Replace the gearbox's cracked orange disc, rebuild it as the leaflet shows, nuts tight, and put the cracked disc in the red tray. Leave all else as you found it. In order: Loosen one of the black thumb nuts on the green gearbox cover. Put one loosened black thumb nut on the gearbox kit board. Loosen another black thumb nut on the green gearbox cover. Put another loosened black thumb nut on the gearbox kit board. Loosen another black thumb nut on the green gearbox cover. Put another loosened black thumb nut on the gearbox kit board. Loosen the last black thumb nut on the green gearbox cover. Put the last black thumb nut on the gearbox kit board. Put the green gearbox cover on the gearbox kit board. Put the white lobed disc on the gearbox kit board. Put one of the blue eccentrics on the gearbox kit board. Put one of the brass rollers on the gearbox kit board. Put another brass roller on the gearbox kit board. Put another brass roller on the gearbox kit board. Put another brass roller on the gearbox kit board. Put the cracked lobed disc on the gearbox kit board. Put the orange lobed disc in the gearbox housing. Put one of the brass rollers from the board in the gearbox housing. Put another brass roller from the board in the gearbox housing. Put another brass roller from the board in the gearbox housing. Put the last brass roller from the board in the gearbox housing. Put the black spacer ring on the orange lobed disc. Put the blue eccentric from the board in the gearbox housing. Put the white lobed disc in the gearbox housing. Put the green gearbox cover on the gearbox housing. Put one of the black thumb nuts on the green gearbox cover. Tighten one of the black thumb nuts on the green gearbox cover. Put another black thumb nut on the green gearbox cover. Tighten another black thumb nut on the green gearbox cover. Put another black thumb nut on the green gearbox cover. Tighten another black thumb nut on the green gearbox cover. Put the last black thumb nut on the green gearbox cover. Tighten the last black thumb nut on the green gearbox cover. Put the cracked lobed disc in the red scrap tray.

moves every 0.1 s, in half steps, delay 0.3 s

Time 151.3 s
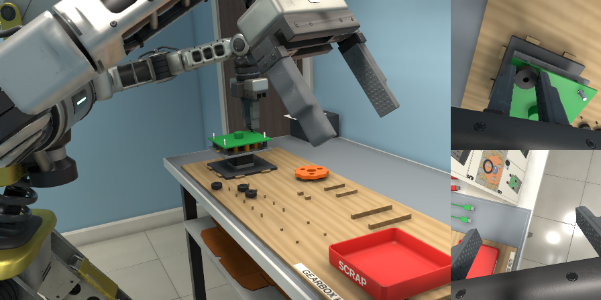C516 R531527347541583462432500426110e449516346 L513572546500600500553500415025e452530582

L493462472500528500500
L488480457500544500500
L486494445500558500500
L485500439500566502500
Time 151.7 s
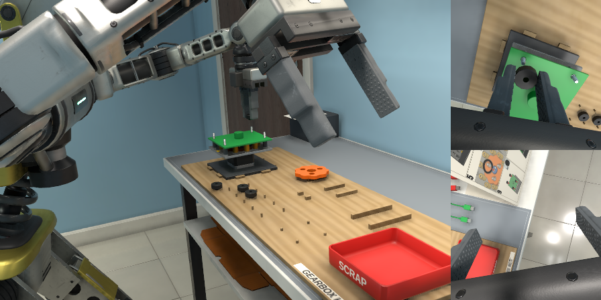C516 R531527347541583462432500426110e449516346 L512563543500600500543500410025e454527581

L483500435500568502500
L483500433500568500500
L483500433498568500500e521484479
L483502433498570500500e519476479
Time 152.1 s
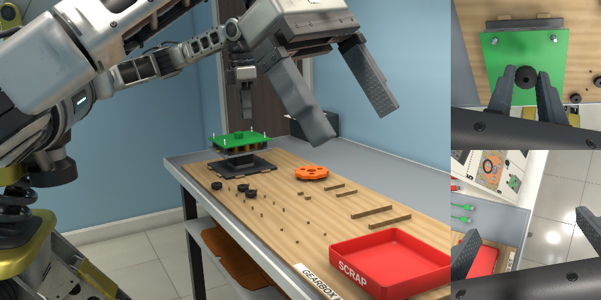C516 R531528347541583462432500427110e449516346 L509562529500600500492500400025e458527577

L483500433500570500500e521482477
L483500433500568500500
L483500433500568500500
L483502435500568500500
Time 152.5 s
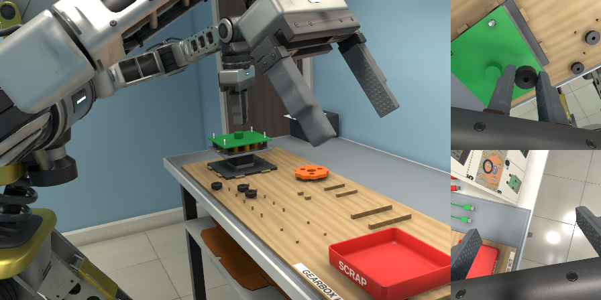C516 R531527347541583462432500427110e449516345 L505562515500600500444500417025e462524572

L485522441498562500500
L488556451498552500500
L491586468500536500500
L497604484500516500500e504544498
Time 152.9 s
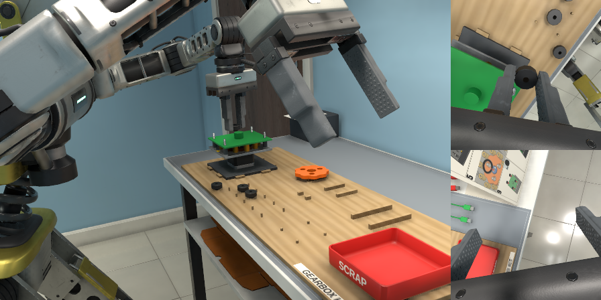C516 R531528347541583462432500427110e449516345 L501566501500600500412500453025e468525565

L500600496
L500582500
L500560500
L500540500
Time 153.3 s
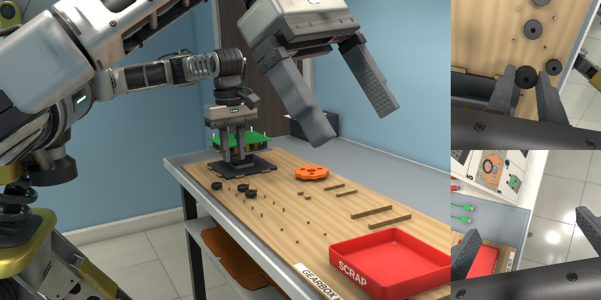C516 R531528347541583462432500426110e449516345 L500586498500600500407500463025e470534564

L500520502
L500508502
L500502500
hold
